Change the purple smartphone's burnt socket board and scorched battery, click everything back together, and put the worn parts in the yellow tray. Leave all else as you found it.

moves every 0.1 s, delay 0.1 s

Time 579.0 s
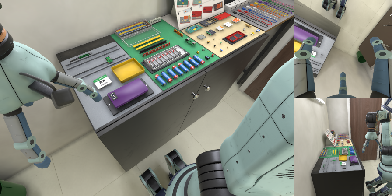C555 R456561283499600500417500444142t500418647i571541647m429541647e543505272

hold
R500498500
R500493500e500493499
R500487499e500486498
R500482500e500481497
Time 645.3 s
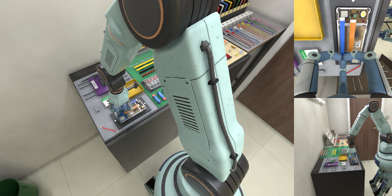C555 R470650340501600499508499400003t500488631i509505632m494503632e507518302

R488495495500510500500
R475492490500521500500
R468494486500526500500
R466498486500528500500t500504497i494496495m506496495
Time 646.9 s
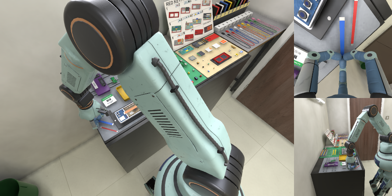C555 R440657328500600499429499430003t500487631i509504632m494503632e489528300

R501506499503500504500
R501504499
hold
R500500500500500501500
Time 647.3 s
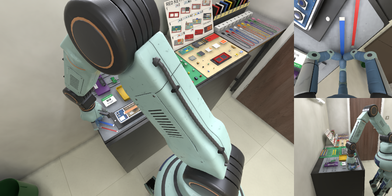C555 R440659327496600502429498430003t500487631i509504632m494503632e489528300

hold
hold
R500500500
R500501500t500503498i497497497m503498497
Rt500501499i499499499m501499499
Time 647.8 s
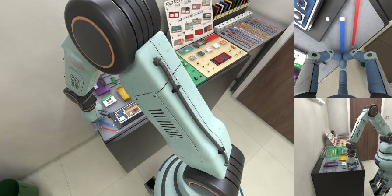C555 R440659327495600502429498430003t500487631i509504632m494503632e489528300

Rt500499500i501501500m499501500
Rt500497500i503502500m497502500
Rt500494500i505503500m495503500
Rt500496501i505504501m491505501
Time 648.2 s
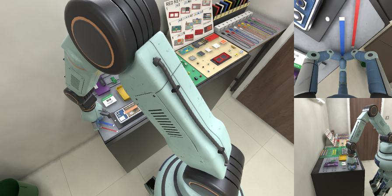C555 R440659327495600502429498430009t500484631i512505631m492504632e489528300

hold
Rm495503501
hold
Rm499501500
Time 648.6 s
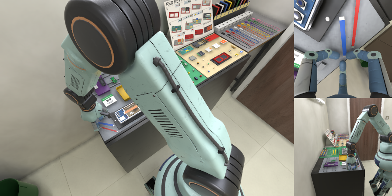C555 R440659327495600502429498430018t500482632i515508632m485508633e489528300

R500501500i501501500
hold
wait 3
R500501500
hold
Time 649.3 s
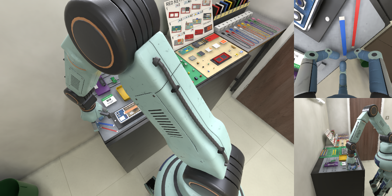C555 R440659327495600502429498430020t500482632i516509632m484509633e489528300

Rt500496500i503502500m497502500
hold
Rm497502500
hold
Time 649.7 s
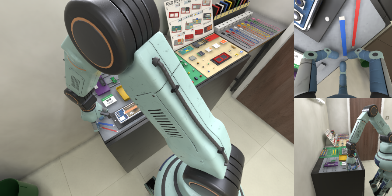C555 R440660327495600502429498430027t500478632i519511632m481511633e489528300

hold
hold
R500494500
R500488501
R507483502500495500500
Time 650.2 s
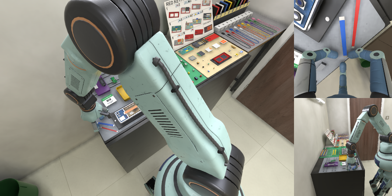C555 R440658327495600502429498430027t500478632i519511632m481511633e491527299

R516482504500488499500t500505500i496498500m504497500
R526487506500481498500
R533494508500475498500t500502500i498499500m502499500
R536497509500473498500t500502499i497498498m503499498
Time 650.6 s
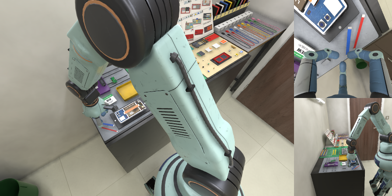C555 R451652330497600501450499413020t500483632i516509632m484509633e498522299

R536496510500473498500t500499500i500499500m501500500
R536496509500472498500t500502499i497498498m504498498
R535497508500473499500t500504498i494497497m506496497
R530498508500477499500t500506497i491495495m508495495
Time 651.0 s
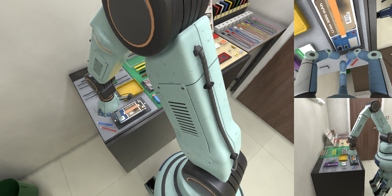C555 R465650333498600500485500401016t500483632i514508631m487508631e506518299

R524498506500481498500t500500501i500500501m500500501
R514498503500489499500t500497502i504503503m495503503
R504500501
Ri503502502m497502502
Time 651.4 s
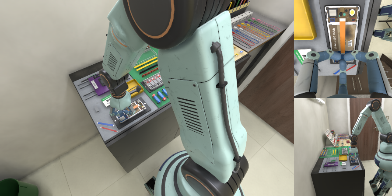C555 R473649335499600500507500400013t500484632i512507631m488507631e509516299

R499500500500500499500
hold
R500500500
R500501500
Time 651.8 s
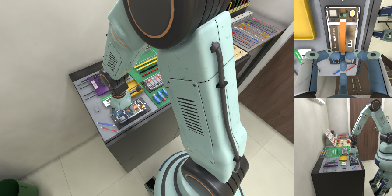C555 R473650335500600500507500400017t500483632i514508632m486508633e509516299

R500508501
R501514501
R500510501
R500503500
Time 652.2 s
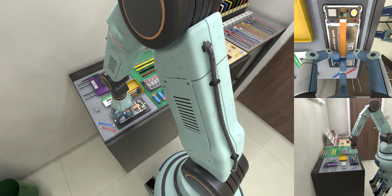C555 R473653336500600500507500400016t500484632i514508632m486508633e507518301

Rt500500501
hold
Rt500504501i496498501m504497500
hold
Rt500504500i496497500m504497500
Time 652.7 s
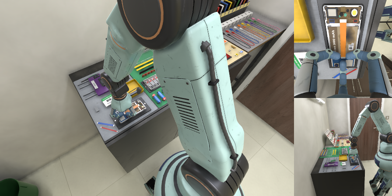C555 R473653336500600500507500400013t500486632i512508633m488507633e507518301

Rt500499500i501500500m505498500
Rm505498500
Rm505498500
Rt500499500i500500501m500500499
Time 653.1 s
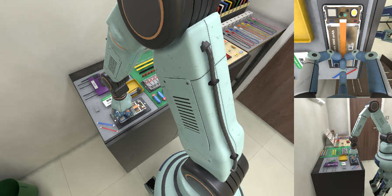C555 R473653336500600500507500400007t500486632i511506632m492505633e507518302

Rt500502499i496498498m503498497
Rt500503498i495498497m504497496
Rt500503499
Rt500503498i496498497m505497496
Rt500503498i495497497m506497496
Rt500504498i494497496m507496495
hold
Rt500505497i493496495m508495494
R501498500
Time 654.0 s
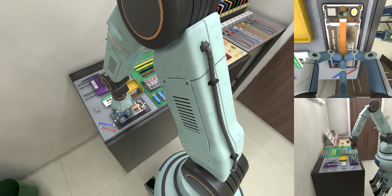C555 R473653336500600500507500400005t500488631i510506632m493504632e507518302

R501494500t500505497i492495494m509495493
R500491500
R500491500
R500493500
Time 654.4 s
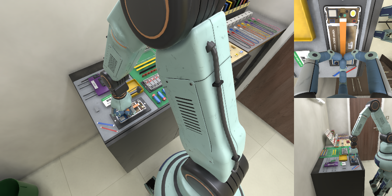C555 R473650336500600500507500400005t500488632i510505632m493504632e509517300

hold
hold
hold
R485495500500509500500
R469491500500519500500
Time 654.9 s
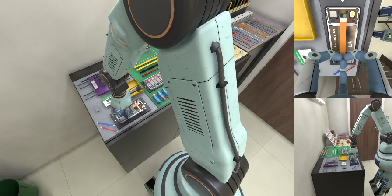C555 R471649336500600500502500400005t500488632i510505632m493504632e508517299

R459494499500526501500
R456499499500529501500
R455500499500529501500
R455501500500529501500
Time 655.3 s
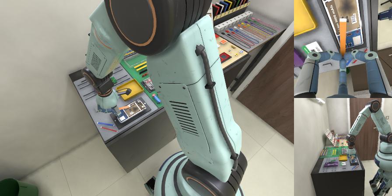C555 R455647335499600500467500406005t500488632i510505632m493504632e500521300

R457507500500529501500
R461514499500526501500
R473522499500518501500
R487525500500509501500
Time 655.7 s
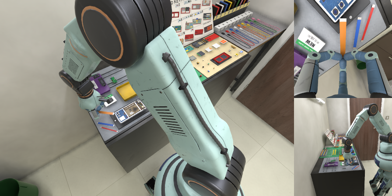C555 R437651335499600500433499426005t500488632i510505632m493504632e489529302

R496516501
R500505500500501500500
hold
R500500500
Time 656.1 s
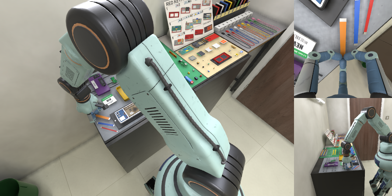C555 R435657335499600500429499430005t500488632i510505632m493504632e487532303

R500501500
R501504500501500501500
R501506499501500502500
R500505499
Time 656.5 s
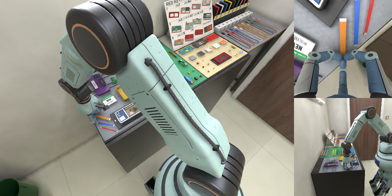C555 R435659335497600501429499430005t500488632i510505632m493504632e487532303

R500502500
hold
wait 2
R500501500t500504497i493497496m506496496
Rt500502499i498499499m502499499
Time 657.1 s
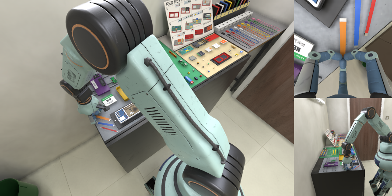C555 R435659335497600501429498430005t500488632i510505632m493504632e487532304

Rt500499500i501501500m499501500
Rt500496500i503502500m497502500
Rt500494500i505503500m495503500
Rt500495500m492504500
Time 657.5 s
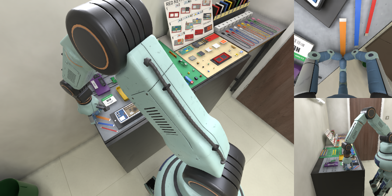C555 R435659335497600501429498430011t500485632i513507632m491505632e487532304

hold
Rt500499501
Ri501501501
R500501500
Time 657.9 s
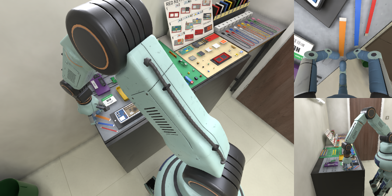C555 R435659335497600501429498430019t500482632i515508632m485508632e487532304

hold
Rm500501500
hold
hold
R500494500
